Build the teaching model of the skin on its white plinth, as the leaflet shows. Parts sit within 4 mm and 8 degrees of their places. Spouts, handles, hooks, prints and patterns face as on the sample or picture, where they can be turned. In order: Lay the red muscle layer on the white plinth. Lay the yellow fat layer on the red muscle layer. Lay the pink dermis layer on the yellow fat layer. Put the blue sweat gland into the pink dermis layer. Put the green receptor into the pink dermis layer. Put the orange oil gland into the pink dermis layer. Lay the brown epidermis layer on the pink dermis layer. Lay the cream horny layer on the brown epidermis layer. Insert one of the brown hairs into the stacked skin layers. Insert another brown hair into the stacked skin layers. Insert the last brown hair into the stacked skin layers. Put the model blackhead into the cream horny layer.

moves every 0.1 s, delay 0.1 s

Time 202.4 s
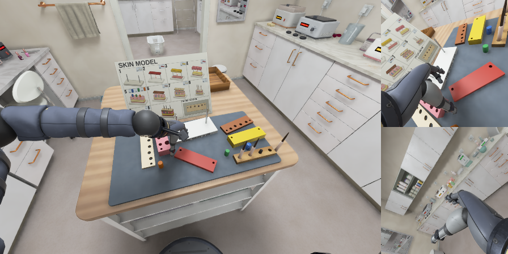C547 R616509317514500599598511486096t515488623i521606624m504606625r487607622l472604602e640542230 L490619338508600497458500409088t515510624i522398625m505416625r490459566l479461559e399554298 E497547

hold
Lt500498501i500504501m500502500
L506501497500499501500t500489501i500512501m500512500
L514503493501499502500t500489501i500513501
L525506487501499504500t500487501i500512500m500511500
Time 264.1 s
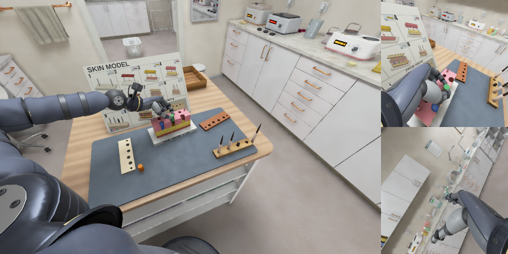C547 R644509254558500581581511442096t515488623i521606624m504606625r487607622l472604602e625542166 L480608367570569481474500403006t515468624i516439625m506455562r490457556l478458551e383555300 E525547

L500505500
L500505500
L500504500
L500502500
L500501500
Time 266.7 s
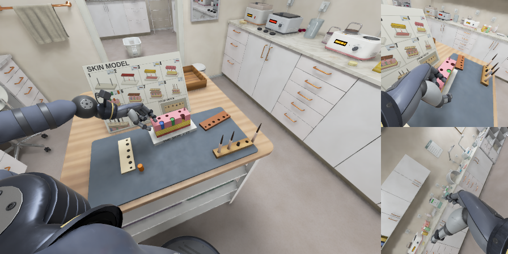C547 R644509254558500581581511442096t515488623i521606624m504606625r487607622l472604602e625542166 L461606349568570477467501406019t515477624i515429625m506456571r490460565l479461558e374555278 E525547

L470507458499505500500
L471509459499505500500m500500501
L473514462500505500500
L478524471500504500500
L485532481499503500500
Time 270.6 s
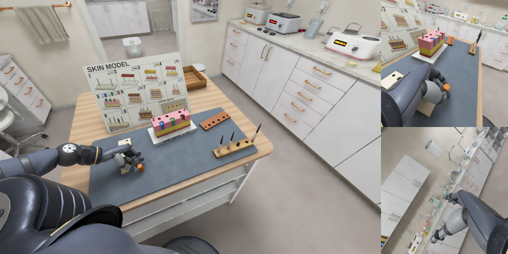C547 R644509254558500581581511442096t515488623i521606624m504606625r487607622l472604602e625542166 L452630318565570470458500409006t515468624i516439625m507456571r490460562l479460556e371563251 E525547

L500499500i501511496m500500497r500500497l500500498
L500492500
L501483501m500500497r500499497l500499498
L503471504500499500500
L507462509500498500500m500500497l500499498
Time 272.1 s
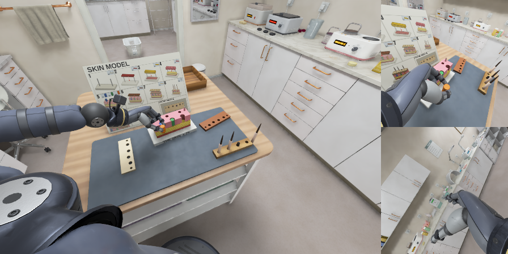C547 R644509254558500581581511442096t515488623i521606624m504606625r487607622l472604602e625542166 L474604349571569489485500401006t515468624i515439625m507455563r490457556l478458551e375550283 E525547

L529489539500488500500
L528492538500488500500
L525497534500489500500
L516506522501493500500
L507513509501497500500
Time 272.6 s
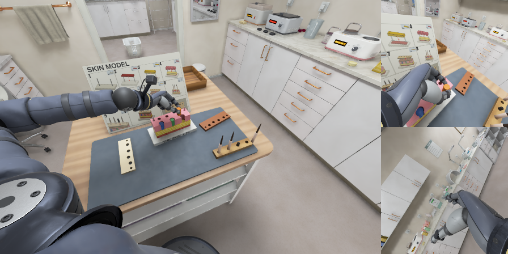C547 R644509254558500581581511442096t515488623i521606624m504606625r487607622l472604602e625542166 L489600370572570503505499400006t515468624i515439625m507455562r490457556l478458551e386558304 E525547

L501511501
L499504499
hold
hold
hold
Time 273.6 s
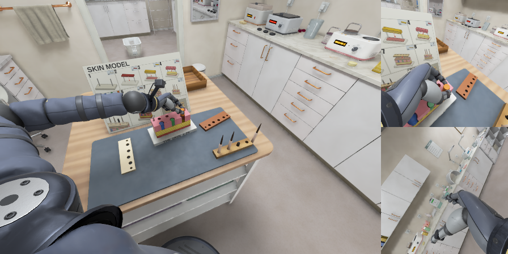C547 R644509254558500581581511442096t515488623i521606624m504606625r487607622l472604602e625542166 L491605373571570506508500400006t515468624i515439625m507455562r490457556l478458551e389561307 E525547

L500503500
hold
L500502500
L500503500
L500504500
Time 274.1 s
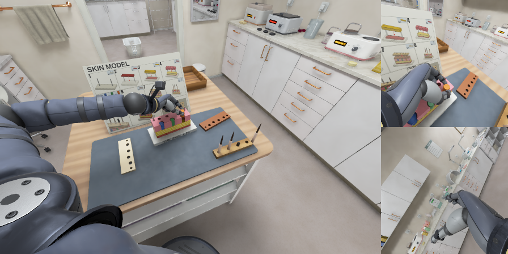C547 R644509254558500581581511442096t515488623i521606624m504606625r487607622l472604602e625542166 L491606373571570506508500400006t515468624i515439625m507455562r490457556l478458551e389561307 E525547

L500505500
L500505500
L500504500
L500504500
L500504500
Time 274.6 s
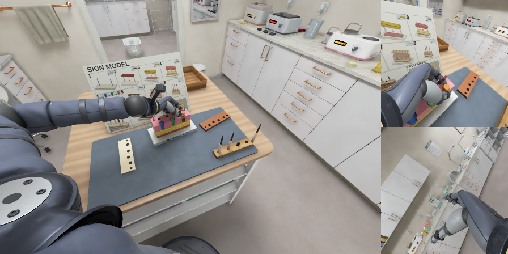C547 R644509254558500581581511442096t515488623i521606624m504606625r487607622l472604602e625542166 L491609373571570506508500400006t515468624i515439625m507455562r490457556l478458551e389562307 E525547

L500504500
L500503499
hold
hold
hold
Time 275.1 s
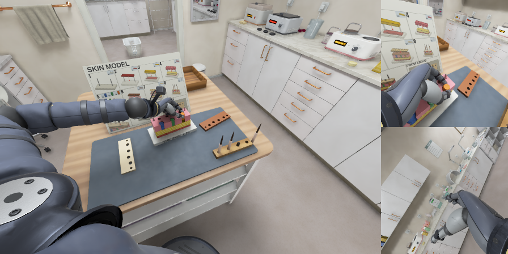C547 R644509254558500581581511442096t515488623i521606624m504606625r487607622l472604602e625542166 L491610373571570506508500400006t515468624i515439625m507455562r490457556l478458551e389562307 E525547

Lt500494498i501506498
Lt500499500i500501500
Lt500501500i500499500
Lt500502500i500497500
Lt500503500i500496500
Lt500503500i500496500
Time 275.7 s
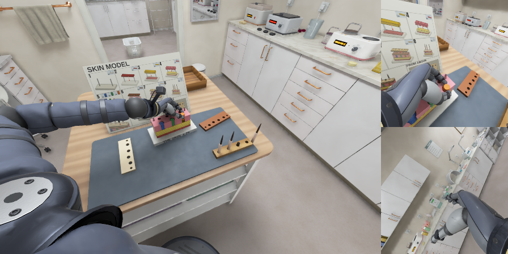C547 R644509254558500581581511442096t515488623i521606624m504606625r487607622l472604602e625542166 L491610373571570506508500400010t515471624i516437625m507455562r490457556l478458551e389562307 E525547

hold
Li499497500
hold
hold
Li500498500
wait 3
L495493500i500500501
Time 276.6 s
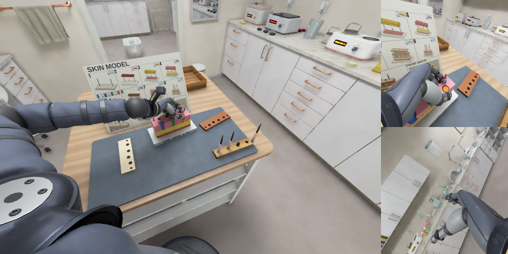C547 R644509254558500581581511442096t515488623i521606624m504606625r487607622l472604602e625542166 L491610373571570506508500400014t515473624i515432625m507455562r490457556l478458551e389562307 E525547

L489486500
L487482499i500501500m500501504r500502504l500502503
L488483499t500501500m500502507l500501503
L493490500m499501509r500502507l501502506
L498497500r500500504l501501503
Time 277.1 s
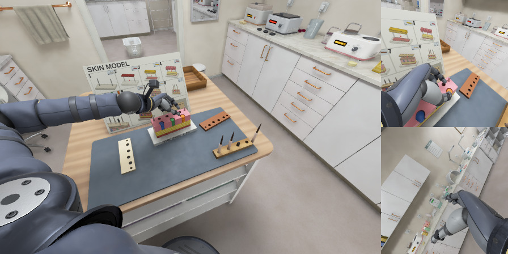C547 R644509254558500581581511442096t515488623i521606624m504606625r487607622l472604602e625542166 L486604372571570506508500400014t515474624i515433625m507457566r490458558l478459553e386559303 E525547

Lm500499504r500500503
L500500500m500500502r500500502l501501503
Li500499500m500500502l500500502
Lt500504501i500494502m500500506r500500502
Lt500515502i501482502m499498520r500501501
Lt500528501i505471501m498471545r500501501
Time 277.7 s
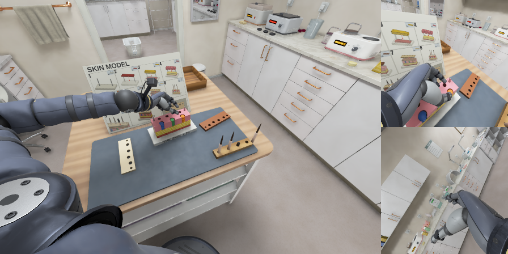C547 R644509254558500581581511442096t515488623i521606624m504606625r487607622l472604602e625542166 L486603372571570506508500400016t515475625i515431626m506457574r490459564l478460558e386559303 E525547

Lt501530499i508470498m498448547r500501501l501500501
Lt500525497i506479497m501446531r500500501
Li504490498m502460509r500500501
Lm502480500l500501501
hold
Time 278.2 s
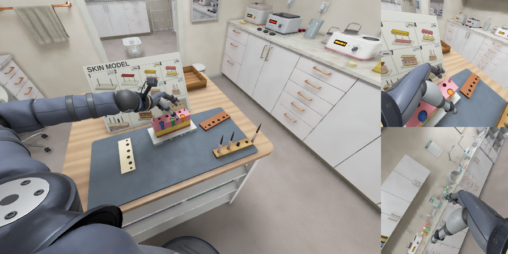C547 R644509254558500581581511442096t515488623i521606624m504606625r487607622l472604602e625542166 L485603372571570506508500400096t515510624i523395625m506403626r490460566l479460559e385559303 E525547

hold
L501492501t500492502i500505501m500504500
L505486504500499502500t500484502i500512501m500512500
L517491512499496506500t500485501e517502522
L530500521498493510500t500490500m500511500e532505538
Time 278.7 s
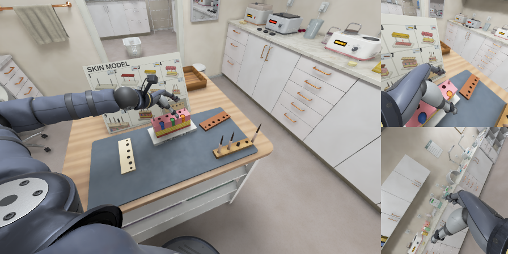C547 R644509254558500581581511442096t515488623i521606624m504606625r487607622l472604602e625542166 L486601373571570506508500400096t515509624i523399626m506396626r490460566l479461560e386558304 E525547

L538508527497491513500t500499500m500504500e546509546
L541513528497490514500t500499500i501503500m500504500
L540515526497490514500m500503500
L538515523497490514500t500502500i500499500m500500499
L536515518496489514500t500497500i500501500m500502500r500500499l500500499
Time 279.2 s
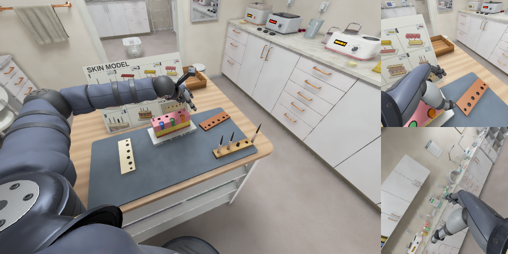C547 R644510254558500581581511442096t515488623i521606624m504606625r487607622l472604602e625542165 L503604385553584511523498403073t515497625i524409626m506408626r490460566l479461560e411563326 E525547

L535516513496489514500t500499500r500500501l501500500e562498522
L532516507495490514500i500501500m500502500r500499500e561498516
L529516502495490514500t500494500i500502500m500504500r500499498l500499499e559500510
L526516496494490513500t500501500i500499500m500501500r500499500l500499500
L524515493494490513500t500496500i500502500m500503500r500500499l500500499
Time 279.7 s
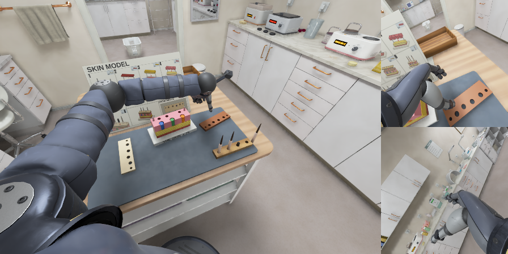C547 R644509254558500581581511442096t515488623i521606624m504606625r487607622l472604602e625542166 L522614393525596510543498410068t515494625i524410626m506411625r490459566l479461559e444563337 E525547

L522515492494491513500t500503500i500501500m500498500r500501501l500500501
L520514492495492511500
L515511493496493508500m500498500l500500501
L509507496497495506500
L504503498
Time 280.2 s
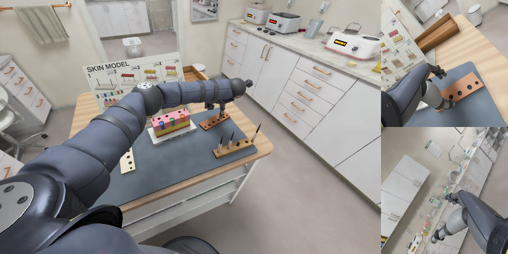C547 R644509254558500581581511442096t515488623i521606624m504606625r487607622l472604602e625542166 L532622389503600501558500418068t515495625i524411626m506411625r490460566l478461559e471565336 E525547

hold
hold
hold
L499507500
L499515500
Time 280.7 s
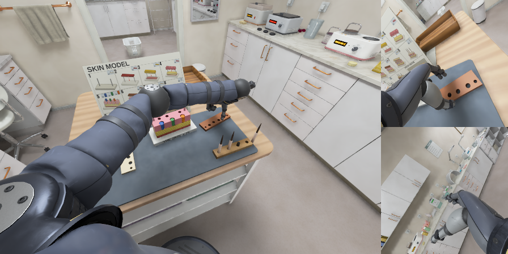C547 R644509254558500581581511442096t515488623i521606624m504606625r487607622l472604602e625542166 L533622388500600500559500419068t515495625i524411626m506411625r490460566l478461560e475565335 E525547

L499521500
L499523500
L499519499
L500512500
L500505500
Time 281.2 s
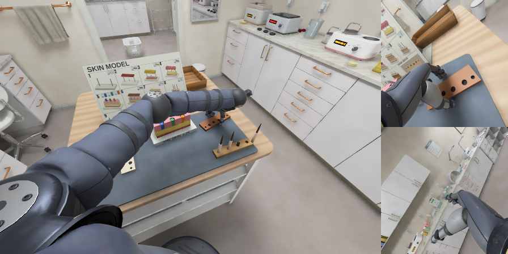C547 R644509254558500581581511442096t515488623i521606624m504606625r487607622l472604602e625542166 L533633388500600500559500419068t515495625i524411626m506411625r490460566l478461560e475571334 E525547

hold
L500500500
L500500500
Lt500499500i500502500m500504500
Lt500491500i500510500m500512500
Li500510500
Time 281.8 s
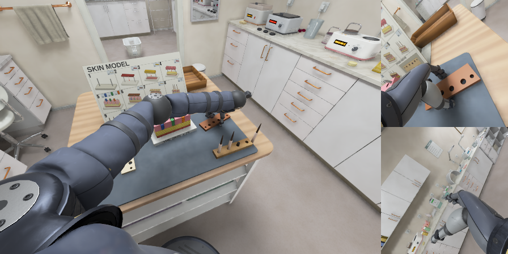C547 R644509254558500581581511442096t515488623i521606624m504606625r487607622l472604602e625542166 L533634388500600500559500419068t515495625i524412626m506411625r490460566l478461560e476572333 E525547

Lt500491500i500510500m500511500
Lt500492500
Lt500498499i500502499m500503499
Lt501485498i499507499m500508498r500499498l501500498
Lt502473495i499513498m500513496r500500497
Lt502469493i499514497m500514495l501500497
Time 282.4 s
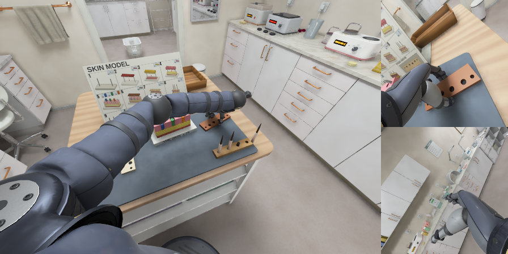C547 R644509254558500581581511442096t515488623i521606624m504606625r487607622l472604602e625542166 L533634388500600500559500419050t515488625i524422625m506423625r490460565l479461559e476572333 E525547

Lt502467492i499518497m499518495r500500497
Lr500500497l501500497
Lt502469493i498517497
Lt502470493i498516497m500516496r500500497l500500498
L500498500l500500498
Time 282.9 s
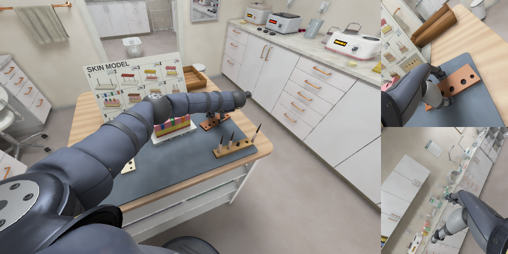C547 R644509254558500581581511442096t515488623i521606624m504606625r487607622l472604602e625542166 L533634388500600500559500419048t515487625i524424626m506424625r490460561l479461555e476572333 E525547

L500491500t502468492m500516495r500499497l500500498e499491502
L500480500t502467492i499517497m499517495l500499498
L499466500500501500500r500499498
L498455499500502500500
L496448497500505500500
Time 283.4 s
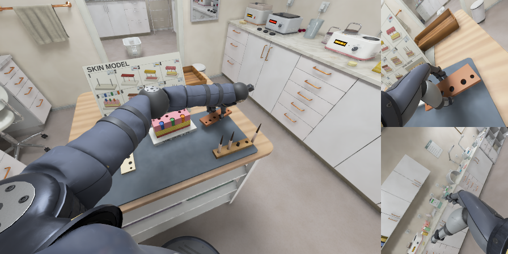C547 R644509254558500581581511442096t515488623i521606624m504606625r487607622l472604602e625542166 L533623388500600500558500419048t515486625i524424626m506423625r490459557l479460552e474567335 E525547

L493447496499509500500i498517496m500517495r499499499l500499499e480473507
L490455494499514500500e474474507
L487466491500517500500
L486479490500518500500r500498499l500499499
L486489490499519500500
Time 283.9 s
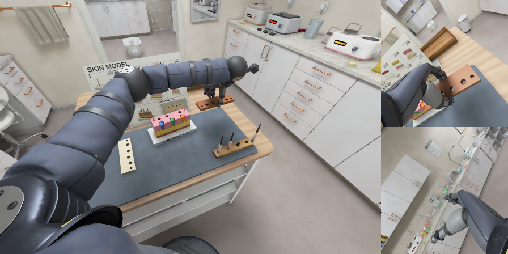C547 R644509254558500581581511442096t515488623i521606624m504606625r487607622l472604602e625542166 L528600385500600500538500407048t515487625i524424625m506424625r490458556l478459551e461554338 E525547

L487495491499519500500
L486498491500519500500
L486500490500519500500
L486500490500519500500
L486499490500519500500
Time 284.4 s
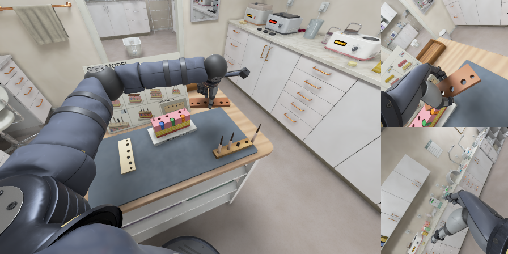C547 R644509254558500581581511442096t515488623i521606624m504606625r487607622l472604602e625542166 L521598379500600500502500400048t515487625i524424625m506424625r490457556l478458551e443554338 E525547

L486499490499519500500e469499495
L486499491499519500500e470498493
L486499491500519500500e471499492
L487499491500519500500
L487500492500518500500
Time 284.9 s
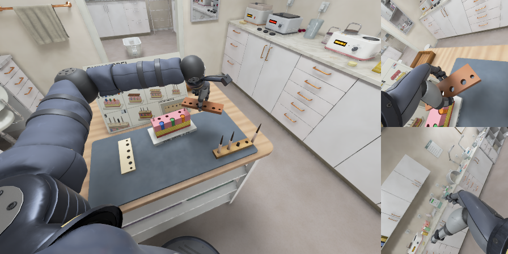C547 R644509254558500581581511442096t515488623i521606624m504606625r487607622l472604602e625542166 L513597374500600500466500406048t515487625i524424625m506424625r490457556l478458551e427554334 E525547

L487500493499518499500
L487499493499519499500
L487499493500519500500
L488500494500519500500
L488499495500519500500
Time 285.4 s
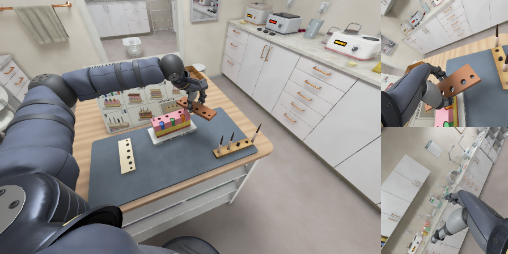C547 R644509254558500581581511442096t515488623i521606624m504606625r487607622l472604602e625542166 L506597370500600500435500424048t515487625i524424625m506424625r490457556l478458551e414555329 E525547

L488499496500519500500
L488500496499519500500
L489500497499519500500
L489499497500519500500
L490499497500519500500
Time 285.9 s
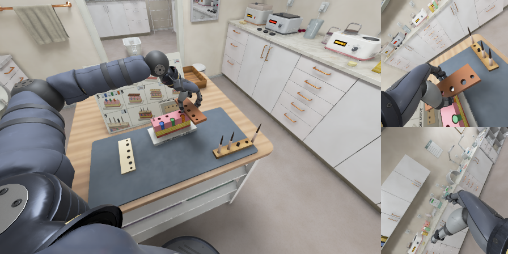C547 R644509254558500581581511442096t515488623i521606624m504606625r487607622l472604602e625542166 L500597368500600499412500452048t515487625i524424625m506424625r490457556l478458551e407556324 E525547

L490499498500519500500e495499497
L490499499500519500500e497499498
L490499500500519500500t504467492e500500500
L490500500500519500500
L490500500500519500500
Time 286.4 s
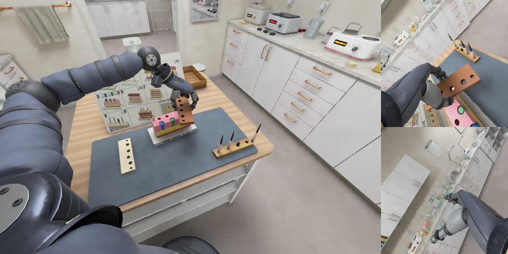C547 R644509254558500581581511442096t515488623i521606624m504606625r487607622l472604602e625542166 L495596367500600499402500482048t515487625i524424625m506424625r490457556l478458551e405556323 E525547

L491500501500519500500
L492499502500519500500
L492499502500519500500
L491500502500519500500
L491500503500519501500
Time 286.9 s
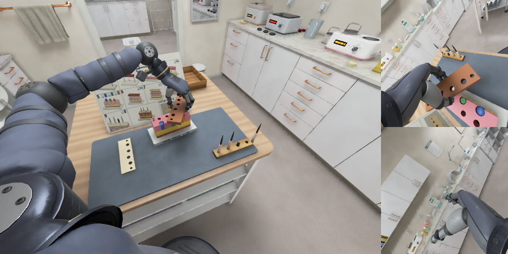C547 R644509254558500581581511442096t515488623i521606624m504606625r487607622l472604602e625542166 L489596367500600499402500522048t516487625i524424625m506424625r490457556l478458551e408558325 E525547

L492500503500519501500t501467492
L493499503500519500500
L492499503500519500500
L492499503500519500500
L492499503500519500500e514497507
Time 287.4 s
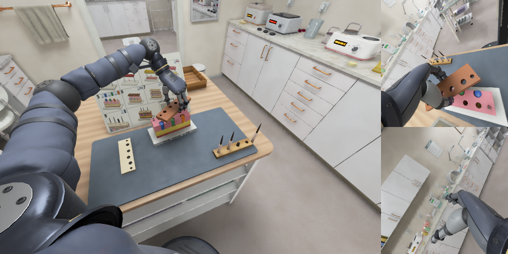C547 R644509254558500581581511442096t515488623i521606624m504606625r487607622l472604602e625542166 L485596369500600499417500555048t515487625i524424625m506424625r490457556l478458551e414559328 E525547

L492500503500519501500e514494507
L492500503500519501500
L492499503500519500500
L492502503500518500500
L493506503500516500500
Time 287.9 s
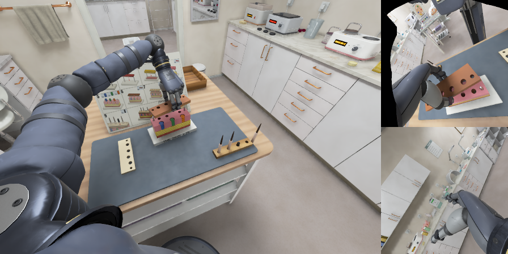C547 R644509254558500581581511442096t515488623i521606624m504606625r487607622l472604602e625542166 L481595370500600499439500579048t515487625i524424625m506424625r490457556l478458551e422557332 E525547

L495513502500510501500
L498517501500505501500
L499512500
L500504500
hold
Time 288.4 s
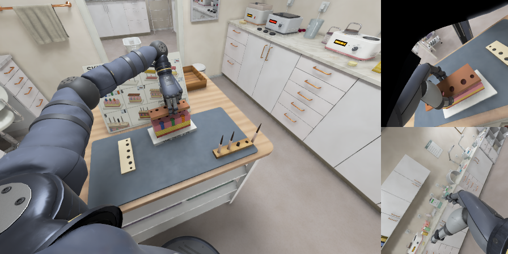C547 R644509254558500581581511442096t515488623i521606624m504606625r487607622l472604602e625542166 L479602371499600499453500589048t515487625i524424625m506424625r490457556l478458551e425559333 E525547

hold
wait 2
L500502499
L501503498
L501504498501500499500
L501504499
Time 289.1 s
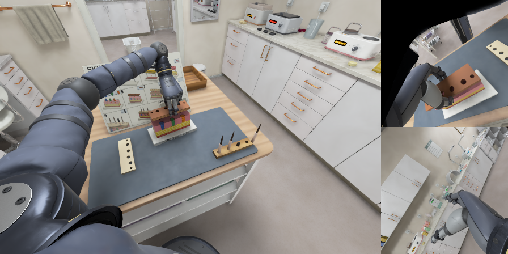C547 R644509254558500581581511442096t515488623i521606624m504606625r487607622l472604602e625542166 L479602371499600500453500588048t515487625i524424625m506424625r490457556l478458551e425559333 E525547

L500504500
L500504500
L500504500
L500504500
L500505500
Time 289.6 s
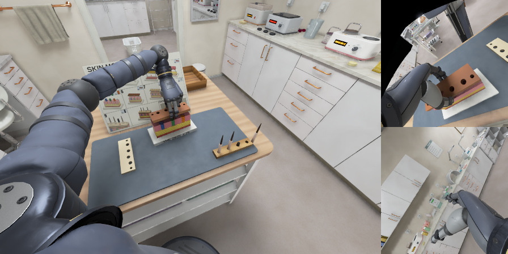C547 R644509254558500581581511442096t515488623i521606624m504606625r487607622l472604602e625542166 L479605371500600500453500588048t515487625i524424625m506424625r490457556l478458551e424561333 E525547

L500505500
L500505500
L500505499
L500504499
L500504500
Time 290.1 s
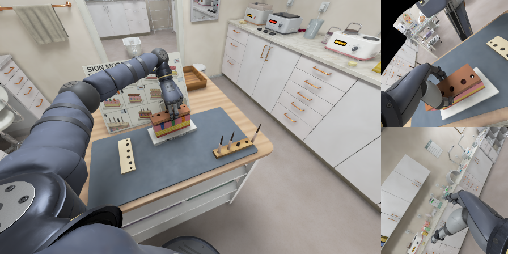C547 R644509254558500581581511442096t515488623i521606624m504606625r487607622l472604602e625542166 L479608371500600500453500588048t515487625i524424625m506424625r490457556l478458551e424562333 E525547

L500504500
L500504500
hold
L500501500
hold
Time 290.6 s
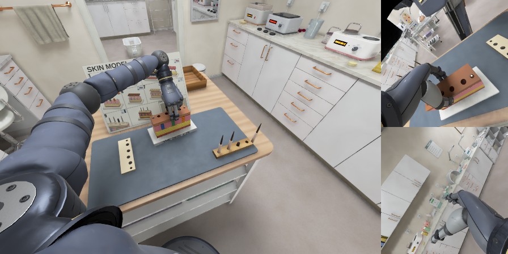C547 R644509254558500581581511442096t515488623i521606624m504606625r487607622l472604602e625542166 L479610371500600500453500588048t515487625i524424625m506424625r490457556l478458551e425563333 E525547

hold
Lt501475495i499512498m499513496
Lt500491499i500504499m500505499
Lt500501500i500499500m500499500
Lt500502500i500498500m500498500
Lt500503500i500497500m500497500
Lt500503500i500496500m500496500
Lt500507500i500490500m500490500r500502504l500502503
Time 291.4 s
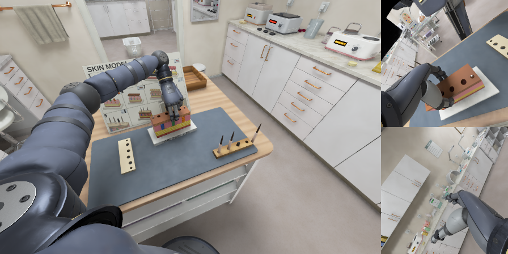C547 R644509254558500581581511442096t515488623i521606624m504606625r487607622l472604602e625542166 L479610371500600500453500588052t515490625i524422625m506422626r490457556l478458551e425563333 E525547

Lt500505500i500492500l500501503
Lt500503500m500494500r500502507l501502506
Lr500500504l501501503
Lt500499500r500500503l501502504
Lr500500502l501501503
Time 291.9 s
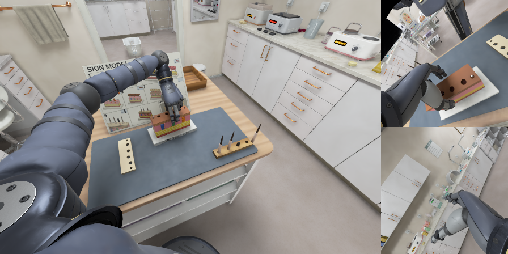C547 R644509254558500581581511442096t515488623i521606624m504606625r487607622l472604602e625542166 L479610371500600500453500588068t515495625i524413625m506412626r490459562l478460556e425563333 E525547

Lr500500502
Lr500500502l500500502
Lr500500502
L500499500t500501500i500499500m500499500
L500492500r500501501
L499483498
